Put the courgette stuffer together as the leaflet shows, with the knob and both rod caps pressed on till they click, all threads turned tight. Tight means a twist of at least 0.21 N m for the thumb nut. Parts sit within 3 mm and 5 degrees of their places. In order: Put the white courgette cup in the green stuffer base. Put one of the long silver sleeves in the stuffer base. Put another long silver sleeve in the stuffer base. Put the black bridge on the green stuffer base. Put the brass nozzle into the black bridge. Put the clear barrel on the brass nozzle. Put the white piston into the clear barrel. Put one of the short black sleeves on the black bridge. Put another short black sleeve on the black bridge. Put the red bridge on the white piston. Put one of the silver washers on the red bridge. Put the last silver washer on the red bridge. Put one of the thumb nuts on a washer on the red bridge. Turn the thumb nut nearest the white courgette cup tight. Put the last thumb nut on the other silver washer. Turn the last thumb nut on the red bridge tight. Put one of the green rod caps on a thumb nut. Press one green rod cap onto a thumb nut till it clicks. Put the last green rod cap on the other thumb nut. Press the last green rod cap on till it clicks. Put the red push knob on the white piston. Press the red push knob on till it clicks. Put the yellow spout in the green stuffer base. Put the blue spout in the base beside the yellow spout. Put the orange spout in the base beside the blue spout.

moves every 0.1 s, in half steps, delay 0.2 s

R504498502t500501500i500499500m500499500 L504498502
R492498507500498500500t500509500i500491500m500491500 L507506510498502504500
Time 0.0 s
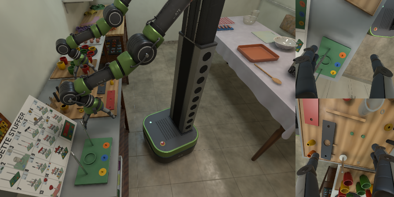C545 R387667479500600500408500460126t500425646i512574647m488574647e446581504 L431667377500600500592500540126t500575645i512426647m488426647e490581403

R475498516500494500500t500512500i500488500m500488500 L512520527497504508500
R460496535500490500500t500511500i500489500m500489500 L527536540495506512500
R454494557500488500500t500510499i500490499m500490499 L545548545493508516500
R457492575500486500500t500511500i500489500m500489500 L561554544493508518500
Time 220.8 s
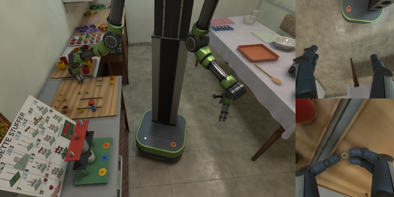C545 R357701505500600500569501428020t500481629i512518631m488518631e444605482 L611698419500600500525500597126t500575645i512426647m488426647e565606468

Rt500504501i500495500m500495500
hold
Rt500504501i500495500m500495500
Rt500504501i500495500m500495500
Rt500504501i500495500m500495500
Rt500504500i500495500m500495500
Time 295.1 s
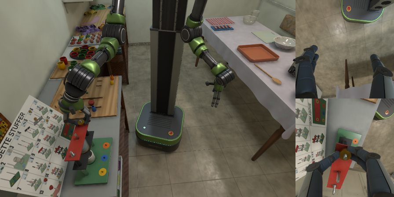C545 R418647361500600500592500540018t500481644i512515646m488519647e453587452 L608698448500600500526500597126t500575645i512426647m488426647e562606498

R500496500500534502500
hold
hold
hold
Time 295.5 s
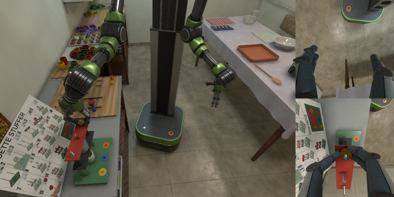C545 R418647361500600500599500516018t500481644i512514646m488519647e453584449 L608698448500600500526500597126t500575645i512426647m488426647e562606498

hold
Rt500508497i500495498m500490497
Rt500499500i500499500m500499500
Rt500498500i500502500m500501500
Rt500497500i500503500m500502500
Rt500497500i500504500m500503500
hold
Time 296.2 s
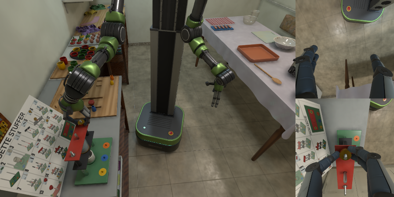C545 R418647361500600500599500515022t500479644i512516647m488521647e453584448 L608698448500600500526500597126t500575645i512426647m488426647e562606498

Rt500500499
Rt500501500
Ri500500499
R502500502
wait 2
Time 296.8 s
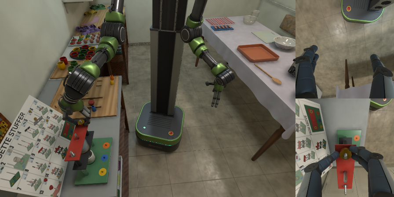C545 R418646361500600500599500515027t500478644i512520646m488524647e453584448 L608698448500600500526500597126t500575645i512426647m488426647e562606498

hold
R500498502
hold
R500500502m500501499
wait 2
Ri500499501
Rm500500501
hold
Ri500499500
Rt500503501i500501500m500495500
Rm500494500
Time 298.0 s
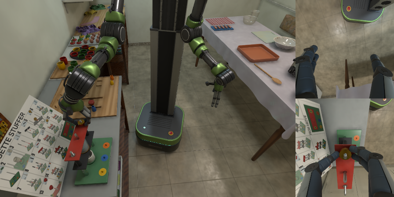C545 R418647361500600500599500515027t500478644i512520647m488524647e453583448 L608698448500600500526500597126t500575645i512426647m488426647e562606498

Rt500503501
R500500502500502500500t500498500m500494500
R500500504500506500500t500503499i500497499m500497499
R500500504500508500500t500512496i500491497m500491497
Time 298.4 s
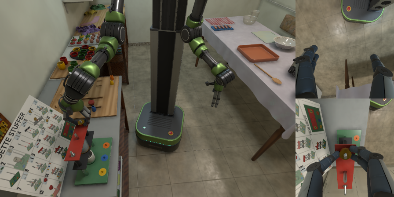C545 R418647361500600500599500515023t500480646i512521647m488520647e453583448 L608698448500600500526500597126t500575645i512426647m488426647e562606498

R500500504500530500500t500520492i500485495m500486494
R500500502500566500500t500516494i500489497m500488496
R500498504500578500500m500488496
R500498504500560502500t500516493i500488496m500486495
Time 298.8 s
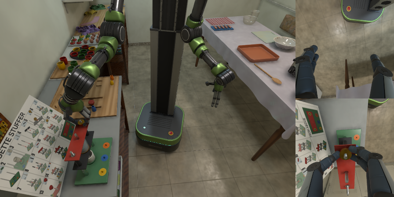C545 R418647361500600500600500505019t500482645i512518646m488518646e453583447 L608698448500600500526500597126t500575645i512426647m488426647e562606498

Rt500518492i500486495m500485494
Rt500519492m500484494
Ri500485495
hold
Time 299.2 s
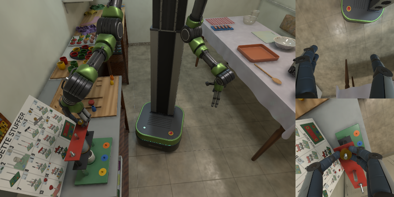C545 R418647361500600500597500475019t500482645i512518646m488518646e452576440 L608698448500600500526500597126t500575645i512426647m488426647e562606498

R500498502500508500500
R502498502500532500500
R502498502500558500500
R502498502500554500500
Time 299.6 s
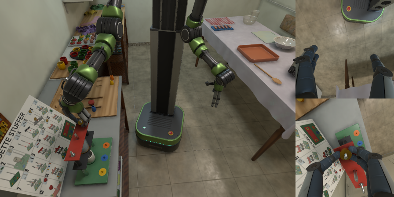C545 R418647361500600500596500472019t500482645i512518646m488518646e452575440 L608698448500600500526500597126t500575645i512426647m488426647e562606498

R500498502500536500500
hold
hold
hold
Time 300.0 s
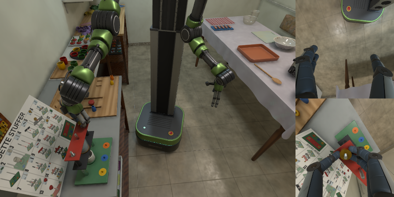C545 R418647361500600500586500450019t500482645i512518646m488518646e450566434 L608698448500600500526500597126t500575645i512426647m488426647e562606498

hold
Rt500510496i500492497m500492497
Rt500499500i500499500m500499500
Rt500499500i500501500m500501500
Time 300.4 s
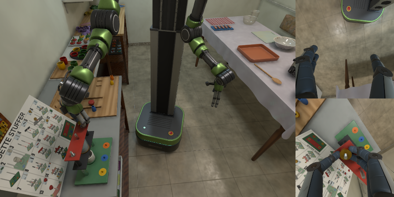C545 R418647361500600500586500448019t500482645i512518646m488518646e450565433 L608698448500600500526500597126t500575645i512426647m488426647e562606498

Rt500498500i500503500m500503500
R500498504t500497500i500504500m500504500
Ri500503500
hold
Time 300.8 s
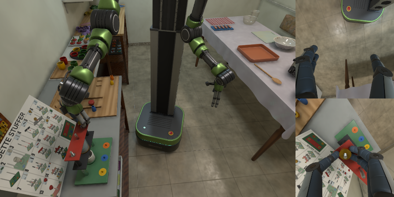C545 R418647361500600500585500448024t500479645i512521646m488520646e450565433 L608698448500600500526500597126t500575645i512426647m488426647e562606498

Ri500502500
Ri500501500
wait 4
R502498506
hold
hold
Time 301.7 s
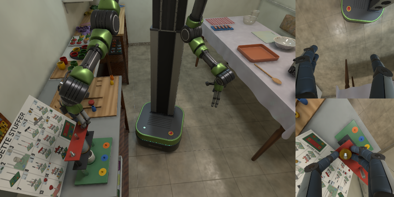C545 R418647361500600500585500448029t500477645i512523646m488522646e450565433 L608698448500600500526500597126t500575645i512426647m488426647e562606498

hold
hold
R500480504t500494500i500505500m500506500
R500460506
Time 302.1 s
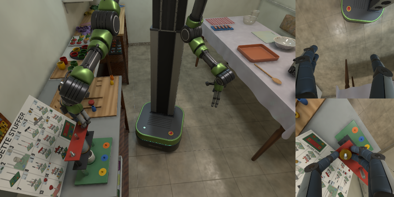C545 R419647361500600500585500448029t500477645i512523646m488522646e450566433 L608698448500600500526500597126t500575645i512426647m488426647e562606498

R503442520500496500500i500505500
R505438542500494500500t500497500m500503500
R507464579500488500500
R505496607500486500500
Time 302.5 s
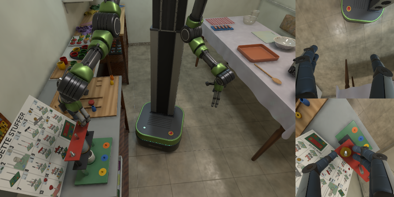C545 R418642362500600500585500448039t500471645i512528646m488527646e451570436 L608698448500600500526500597126t500575645i512426647m488426647e562606498

R498528624500482500500
R488548627500482500500
R476560625500482500500
R466564620500482500500
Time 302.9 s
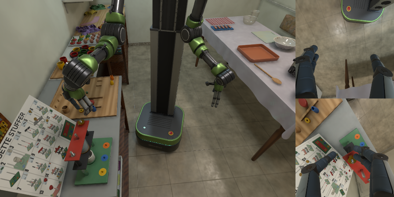C545 R419639376500600500589500455042t500470645i512529646m488529646e454587452 L608698448500600500526500597126t500575645i512426647m488426647e562606498

R459568612500482500500
R449572607500482500500
R441574600502482500500
R434576596502482502500
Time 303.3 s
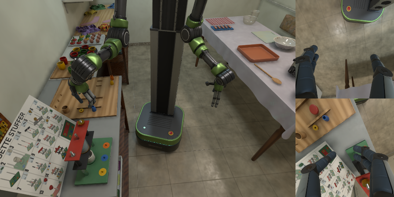C545 R414650395500600499593499464042t500470645i512529646m488529646e455599472 L608698448500600500526500597126t500575645i512426647m488426647e562606498

R428576588500482502500
R423578581500482502500
R417580571500482500500
R416582563500482500500
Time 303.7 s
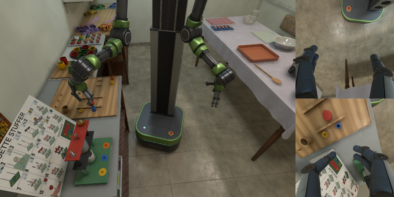C545 R404662410500600500596500474042t500470645i512529646m488529646e455604485 L608698448500600500526500597126t500575645i512426647m488426647e562606498

R421582551500484502500
R431580540498484502500
R454568525
R475554514
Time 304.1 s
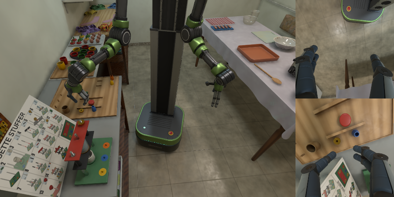C545 R391675421501600500599499484042t500470645i512529646m488529646e453605490 L608698448500600500526500597126t500575645i512426647m488426647e562606498

R492534507500496502500
hold
R500506502
R500500502500500500500
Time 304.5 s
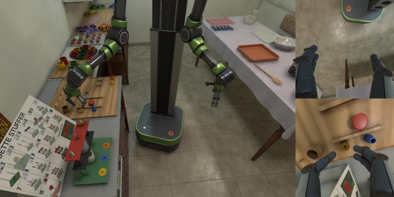C545 R384685424500600500599500488042t500470645i512529646m488529646e451604489 L608698448500600500526500597126t500575645i512426647m488426647e562606498

hold
hold
R502512500
R502528498
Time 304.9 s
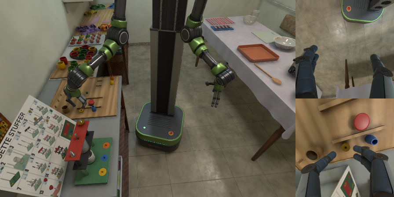C545 R384686424500600500599500489042t500470645i512529646m488529646e450604489 L608698448500600500526500597126t500575645i512426647m488426647e562606498

R502542498
R502548498
R502546500
R502538502
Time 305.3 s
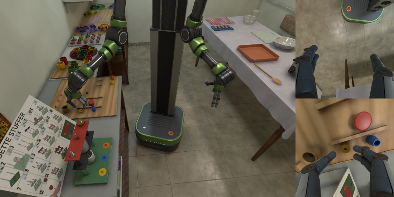C545 R384691424500600500599500489042t500470645i512529646m488529646e449603486 L608698448500600500526500597126t500575645i512426647m488426647e562606498

R502524502
hold
hold
hold
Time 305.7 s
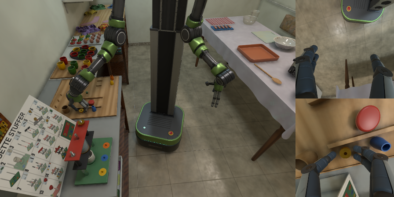C545 R385697424500600500599500489042t500470645i512529646m488529646e448603484 L608698448500600500526500597126t500575645i512426647m488426647e562606498

hold
hold
hold
R500500498
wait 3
